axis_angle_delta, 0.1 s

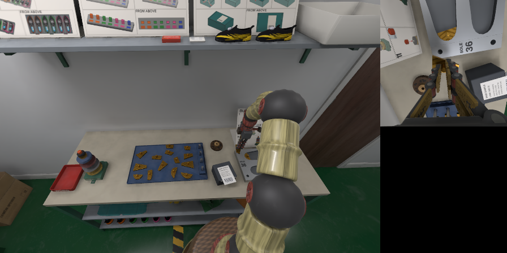R 547 -336 134, 0 1 -100, -94 34 0, 10. Base. Camera 56 163 950, 67 -21 -72, -30 -95 0

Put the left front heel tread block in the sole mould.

position: -2.1 -5.7 -1.0; rotation: -0.05 0.02 1.00 8.5; gripper: 0.7
base: 0.0 0.0 0.0
